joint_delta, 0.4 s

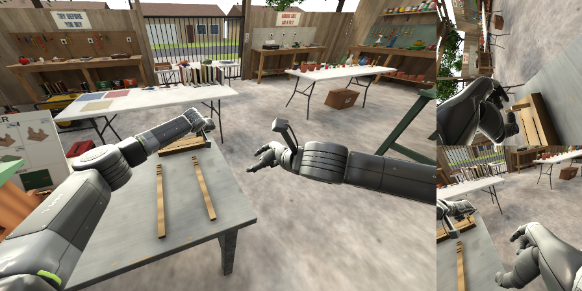R joints 100 43 -91 122 49 -61 123, 508 -30 151, 16 67 -73, 96 -28 -5, 47, tips 15 5 123, 15 89 124, 6 44 75, -10 40 66, -21 39 60. L joints 87 25 -79 58 46 -49 -11, 764 213 72, 43 49 -76, -75 67 0, 11, tips 17 -29 106, 18 -66 108, 6 -43 74, -10 -40 66, -21 -40 59. Torso joints 230. Base. Head 10 31. Camera 133 15 491, 78 15 -60, 17 -98 -2

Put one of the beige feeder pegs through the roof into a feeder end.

R500500500500500500500501t500500500i500500500m500500500r501500500l501499500 L487499498496484515510499t500500500i500500500m500500500r500500500l500500500 B500500500 E499500
